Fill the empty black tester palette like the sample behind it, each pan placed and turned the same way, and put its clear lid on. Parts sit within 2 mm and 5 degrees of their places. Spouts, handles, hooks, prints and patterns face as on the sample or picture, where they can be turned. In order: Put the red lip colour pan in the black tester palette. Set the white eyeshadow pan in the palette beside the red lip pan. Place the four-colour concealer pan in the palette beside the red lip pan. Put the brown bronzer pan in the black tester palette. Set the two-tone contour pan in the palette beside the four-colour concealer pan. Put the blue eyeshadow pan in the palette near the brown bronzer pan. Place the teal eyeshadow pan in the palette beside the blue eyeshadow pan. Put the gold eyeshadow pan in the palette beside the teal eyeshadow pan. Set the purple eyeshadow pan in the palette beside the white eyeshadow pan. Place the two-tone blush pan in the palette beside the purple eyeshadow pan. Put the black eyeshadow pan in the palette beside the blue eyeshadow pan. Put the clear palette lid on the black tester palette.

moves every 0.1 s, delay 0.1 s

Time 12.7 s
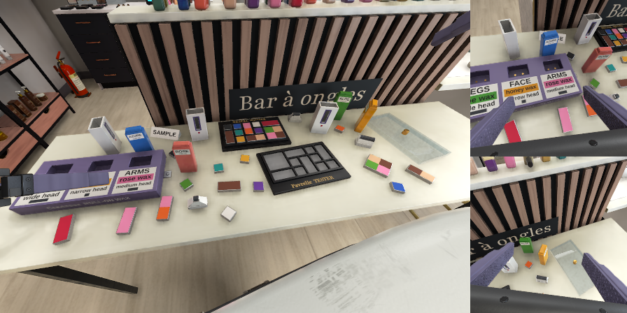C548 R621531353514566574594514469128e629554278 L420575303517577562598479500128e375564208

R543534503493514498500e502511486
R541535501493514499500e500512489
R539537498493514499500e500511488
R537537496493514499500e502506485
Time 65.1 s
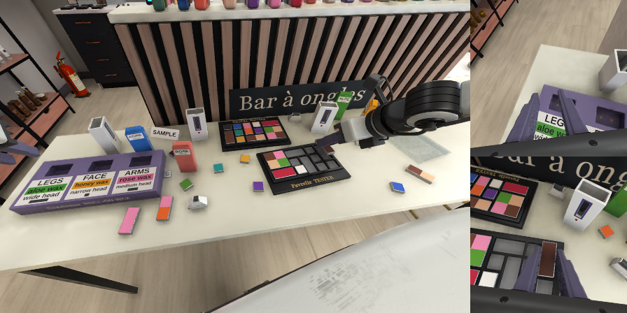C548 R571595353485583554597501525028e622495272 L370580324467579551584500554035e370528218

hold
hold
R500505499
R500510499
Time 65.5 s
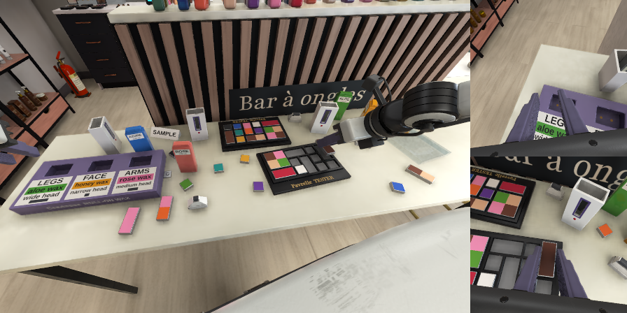C548 R571595354487583554597500524028e623496273 L370580324467579552584500554035e370528218

R500511500
R500509500
R501506500
R500504500
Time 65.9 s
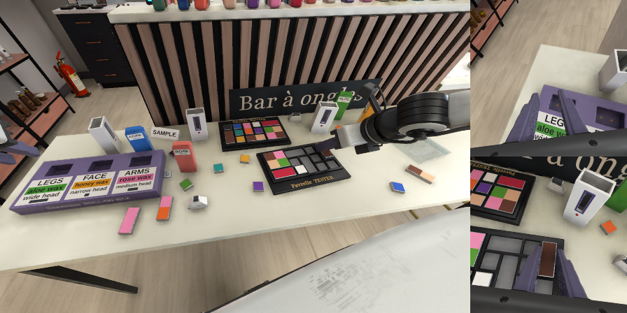C548 R571600353487583554597500524028e625500274 L370580324467579552584500554035e370528218

R500503500
R500501500500500500510
R500501500500500500507
hold
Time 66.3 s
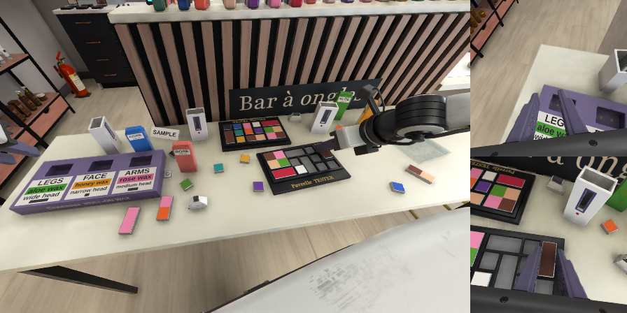C548 R571600354487583554597500524028e625502275 L370580324467579552584500554035e370528218

hold
hold
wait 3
R501494500500499500500e495487497
R504487498500498500506
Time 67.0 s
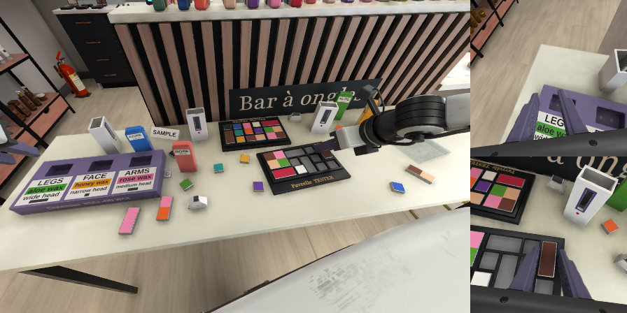C548 R571600353487583554597500524035e625502275 L370580324467579551584500554035e370528218

R515484494498496500500
R525485490497494500500
R527489492498495499500e467458491
R525494495499496499500e497491485
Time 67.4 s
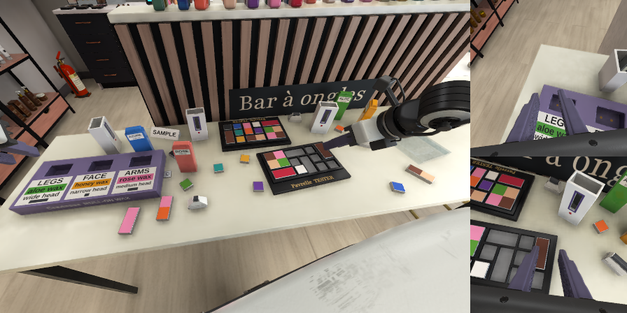C548 R577594351483584551595500530041e616485270 L370580324467579551584500554035e370528218

R524498495499496499500e522516475
R522499493498496500500e526523473
R527499491497494499500e522523473
R538500488497492498500
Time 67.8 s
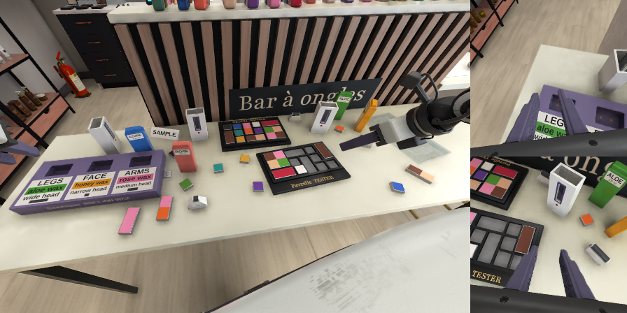C548 R588593349481585549594500535041e620488261 L370580324467579552584500554035e370528218

R547501485497491498500
R550501484496490498500
R550501484496489498500
R550501484497490497500e505513488
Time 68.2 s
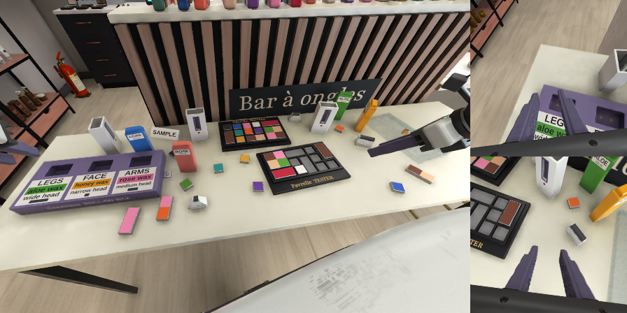C548 R607593343477588542588500547041e629500247 L370580324467579552584500554035e370528218

R549502484497491497500
R545502486497491497500
R537505489497492497500
R527508492498495498500
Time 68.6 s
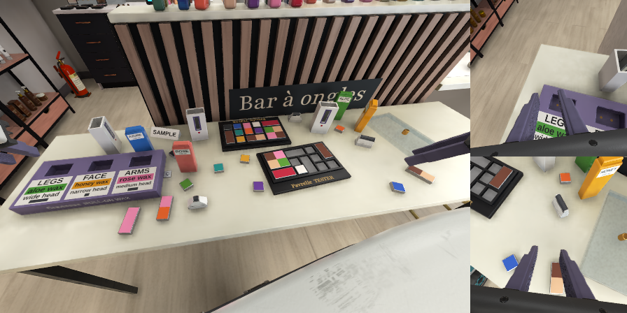C548 R628593336474590535580500559041e631507243 L370580324467579552584500554035e370528218

R516508495499497498500
R507504498
hold
hold
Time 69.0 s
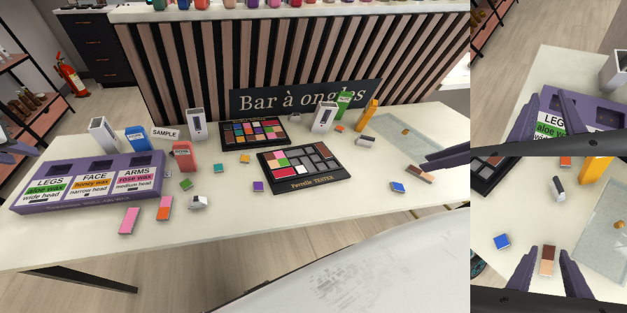C548 R636596333474591532577500564041e632509244 L370580324467579552584500554035e370528218

hold
R501508499
R501515499500501500500
R500516500
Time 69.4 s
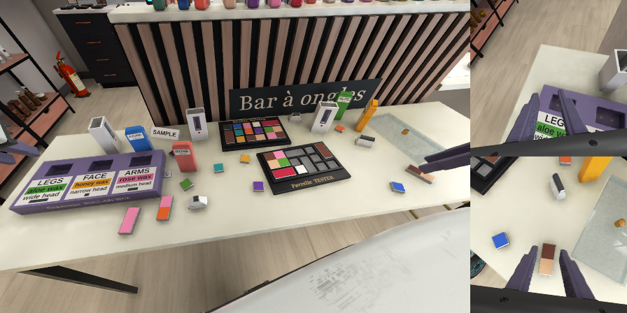C548 R637598333474591532577500564041e633509245 L370580324467579552584500554035e370528218

R500514500
R500510500
R500506500
hold
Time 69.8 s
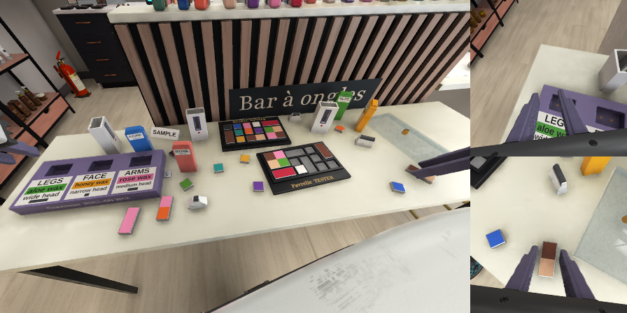C548 R637603333474591532578500563041e633511246 L370580324467579551584500554035e370528218

hold
R500500500500500500483
hold
hold
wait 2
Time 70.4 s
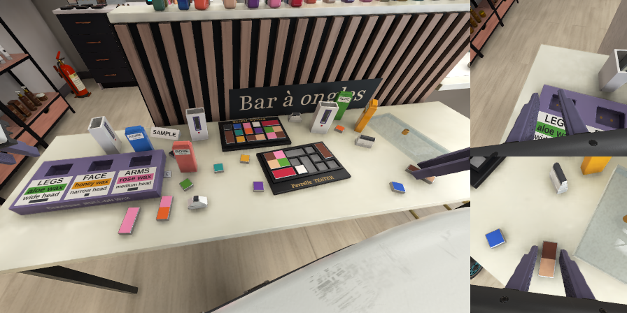C548 R637604333474591532578500563038e633511246 L370580324467579551584500554035e370528218

hold
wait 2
R500494501500501500500
R499488501500503500500
R495483501499507500500
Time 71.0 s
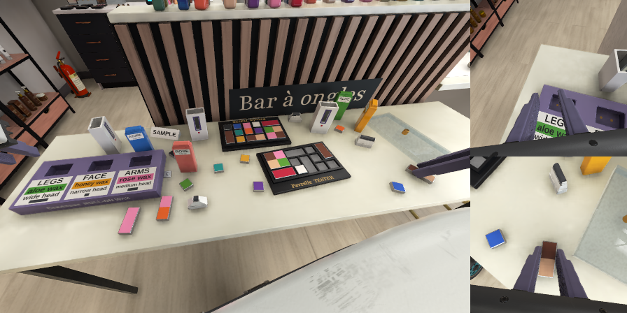C548 R636603333475591532578500563028e633511246 L370580324467579551584500554035e370528218

R489482503500512500500
R482484505500515500500
R477487506500517501500
R474490507500518501500
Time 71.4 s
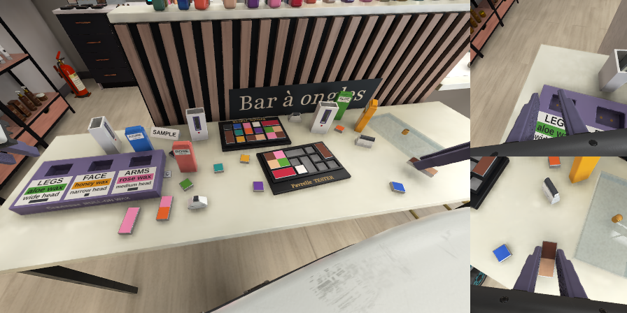C548 R632596335480591535587500549028e630503244 L370580324467579551584500554035e370528218

R473493507500519500500
R472496507500519500500
R471498507501519501500
R472499507501519501500
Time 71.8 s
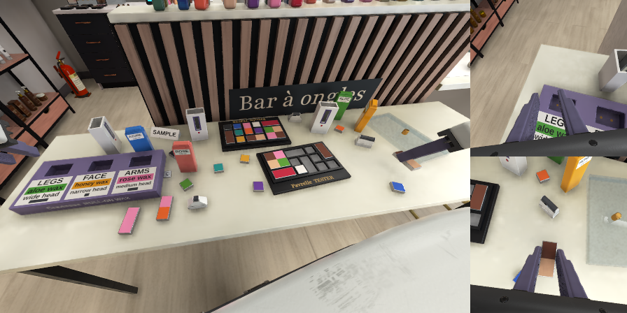C548 R620592338491592539597499523028e623490248 L370580324467579551584500554035e370528218

R473500506500518501500
R476500505500516501500e463471534
R479501504500514500500e470481527
R481501504500512501500e483492516
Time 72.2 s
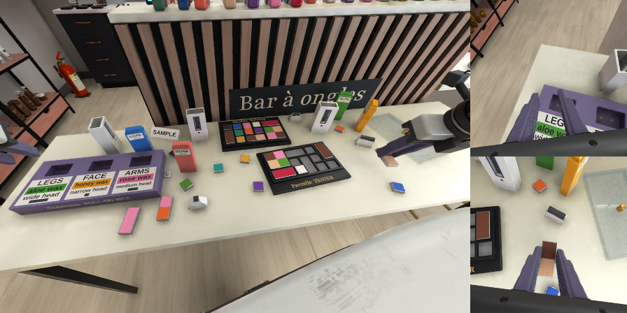C548 R608592340502591541600500496028e607474263 L370580324467579551584500554035e371528218

R480501504500513501500e493498510
R478500505500515500500e496500511
R476499506500517500500e495501515
R474500506500518501500e500506516
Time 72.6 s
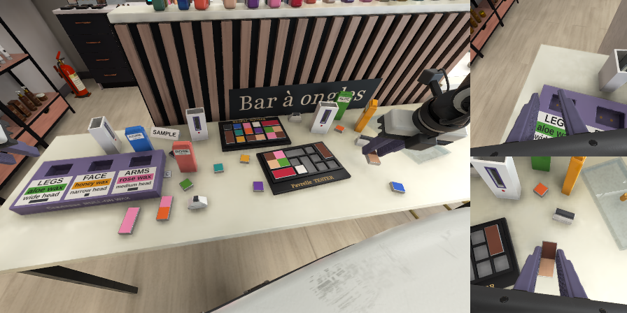C548 R599593342510591539597500477028e601472270 L370580324467579551584500554035e370528218

R472500506501519501500e505511519
R472500506501519500500e507514522
R472500506500519500500e505517527
R472500506500519501500e501518530
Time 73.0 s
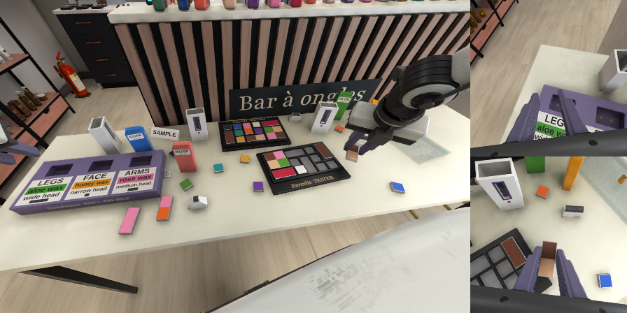C548 R587592345521591536587500451028e601476278 L370580324467579551584500554035e370528218

R472499506500519501500e496517531
R471500506500519501500e491516532
R471500506501518501500e485516531
R471500506501518500500e483515530
